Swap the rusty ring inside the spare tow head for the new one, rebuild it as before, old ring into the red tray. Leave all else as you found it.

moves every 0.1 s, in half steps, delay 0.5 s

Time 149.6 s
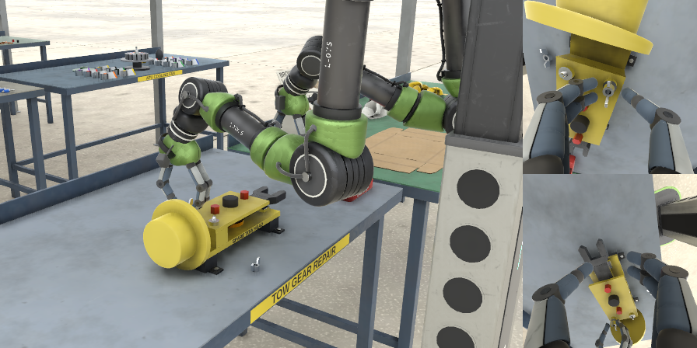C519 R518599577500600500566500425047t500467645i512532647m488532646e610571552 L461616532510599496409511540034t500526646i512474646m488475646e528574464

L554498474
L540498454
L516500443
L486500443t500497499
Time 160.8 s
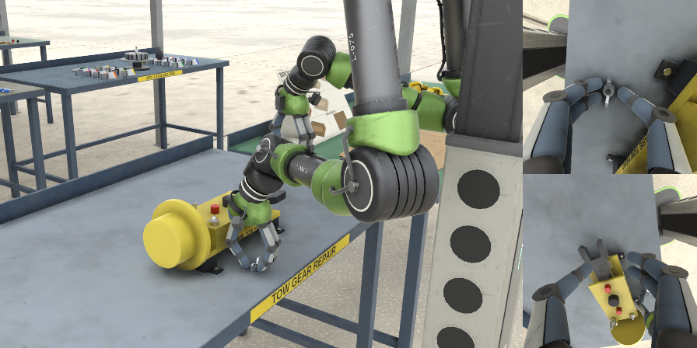C519 R518599577500600500566500425048t500467645i512532647m488532646e610571552 L498640512510599497408510537019t500518645i512482646m488483647e543567430

Lt500501500i500505500m500501500
Lt500498499i500501499m500503499
Lt500494497i500504498m500506497
Lt500489495i500506497m500508496
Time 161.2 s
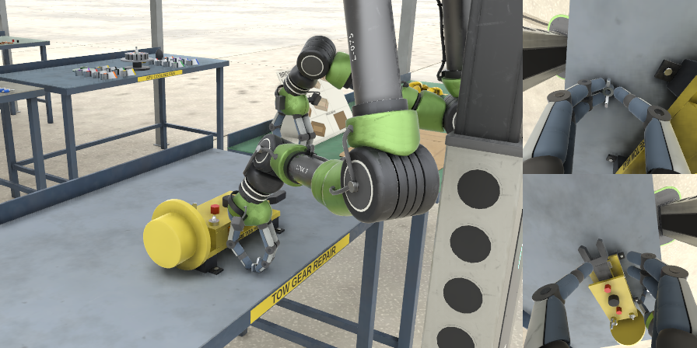C519 R518599577500600500566500425048t500467645i512532647m488532646e610571552 L498640512510599496408510537009t500513645i512486646m488487647e543567430

L500498500t500489495i500507497
L500486500t500490496
L500470500
L502450499
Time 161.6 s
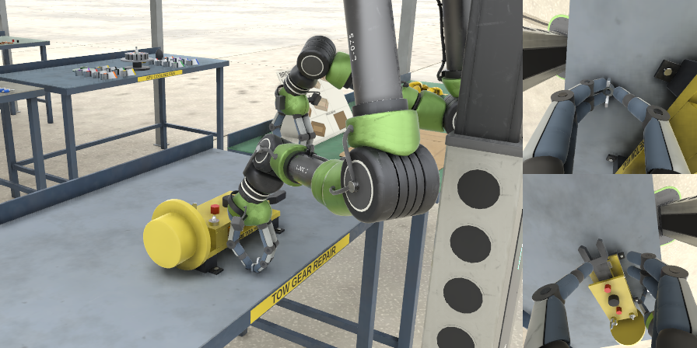C519 R518599577500600500566500425048t500467645i512532647m488532646e610571552 L498640512510599496408511537007t500513645i512488646m488489647e543567430

L502430499i500508497
L502406499498500501500
L498390501
L483384507
